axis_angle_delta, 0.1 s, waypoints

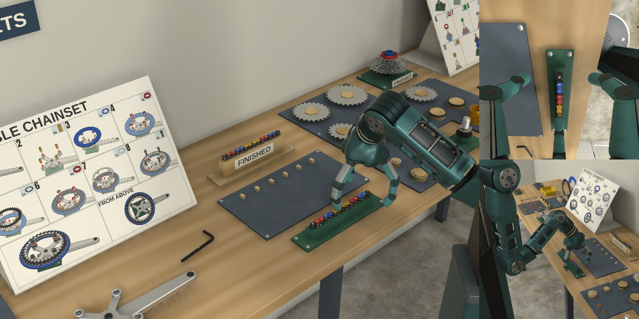R 246 230 45, -3 6 -100, -97 -25 2, 106, tips 0 -61 153, 53 31 153, -54 31 152. Base. Camera -808 363 843, 82 9 -56, 9 -100 -3

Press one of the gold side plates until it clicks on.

position: 0.0 -0.5 1.0; rotation: -0.88 -0.48 0.07 3.6; thumb: 0.0 0.0 0.0; index: 0.0 0.0 0.0; middle: 0.0 0.0 0.4
base: 0.0 0.0 0.0
